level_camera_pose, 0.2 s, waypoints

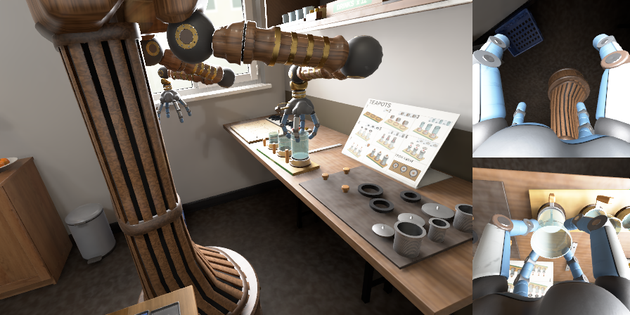R 254 407 1133, 0 100 0, 41 0 91, 75, tips 0 -47 178, 47 0 178, 0 48 178, -48 0 178. L -445 361 1602, 0 100 0, 81 0 59, 195, tips 0 110 179, 110 0 179, 0 -110 179, -110 0 179. Base. Camera 570, -5 39 92, 99 12 0
R564602533500600500541500591075t500500500i500500500m500500500r500500500 L389590650500600500581500559195t500500500i500500500m500500500r500500500 B500500500

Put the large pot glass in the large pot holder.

R564604533500600500540500591061t500513496i480500492m502480493r520501493 B500499500
